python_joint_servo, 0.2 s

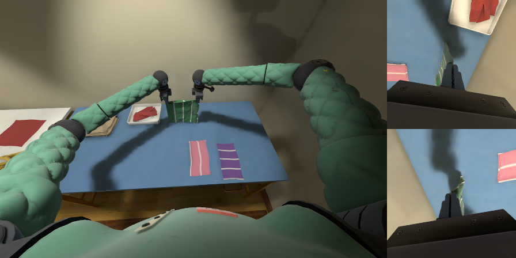R joints 84 30 -103 89 75 -68 -26, 875 -85 1049, 19 0 -98, -98 1 -18, 2. L joints 58 33 -65 90 55 -88 -40, 878 139 1051, 19 -1 -98, 98 -1 19, 3. Torso joints 915. Base. Camera 145 -5 1667, 61 -4 -79, -6 -100 0
right.servo_j([1.469, 0.526, -1.804, 1.554, 1.301, -1.189, -0.449])
right.gripper.move(0.002)
left.servo_j([1.017, 0.568, -1.136, 1.578, 0.961, -1.539, -0.700])
left.gripper.move(0.003)
torso.move(0.915)
base.move(0.000, 0.000, 0.000)

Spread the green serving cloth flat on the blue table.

right.servo_j([1.508, 0.535, -1.798, 1.610, 1.284, -1.220, -0.405])
left.servo_j([1.032, 0.615, -1.117, 1.648, 0.962, -1.562, -0.688])
left.gripper.move(0.005)
